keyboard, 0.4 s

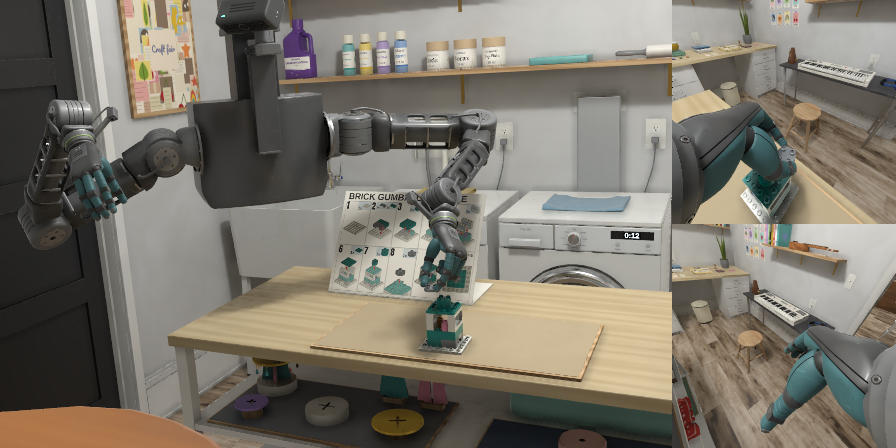R -457 252 1487, 42 91 3, 6 0 -100, 96, tips 15 -12 123, 21 106 124, 4 106 125, -13 107 122. L 173 485 1566, -46 84 -27, -52 -1 86, 15, tips 16 -26 125, 15 -69 126, 6 -44 68, -10 -41 60. Base. Camera 645, -1 21 98, 100 7 0

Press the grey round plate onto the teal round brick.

L> d24 f14 w15 e8 x15
